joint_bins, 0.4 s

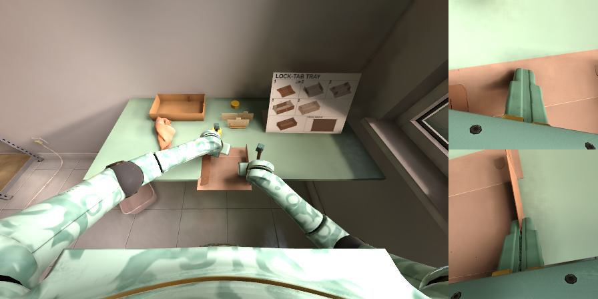R joints 15 16 -42 104 20 -88 -108, 460 -110 802, 58 1 -81, 0 -100 -1, 0. L joints 53 8 -74 63 46 -62 -121, 570 13 778, 47 -18 -86, -34 -94 1, 0. Torso joints 367. Base. Head 0 54. Camera 128 0 1393, 58 0 -81, 0 -100 0

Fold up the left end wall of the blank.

128 128 128 128 128 128 128 9 126 156 138 199 136 69 178 156 128 128 128 128 128 128
